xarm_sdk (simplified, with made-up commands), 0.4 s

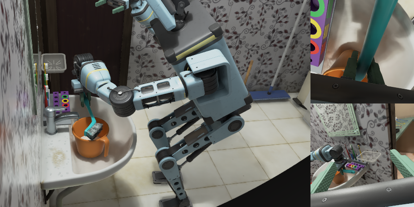R 413 -411 328, 75 66 -7, 66 -75 -2, 110. L 535 7 24, -3 18 -98, -97 -24 -1, 19. Base. Camera 608 1328 1027, -24 -77 -59, -97 21 12
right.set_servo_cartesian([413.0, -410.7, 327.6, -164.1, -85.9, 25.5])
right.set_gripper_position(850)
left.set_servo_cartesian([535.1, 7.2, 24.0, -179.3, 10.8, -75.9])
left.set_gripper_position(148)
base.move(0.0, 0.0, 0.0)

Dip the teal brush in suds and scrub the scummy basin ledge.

right.set_servo_cartesian([412.8, -410.6, 327.7, -164.2, -85.8, 25.6])
left.set_servo_cartesian([524.0, -0.8, 100.8, -178.0, -4.7, -77.3])
left.set_gripper_position(1)
base.move(0.0, 0.1, 0.0)
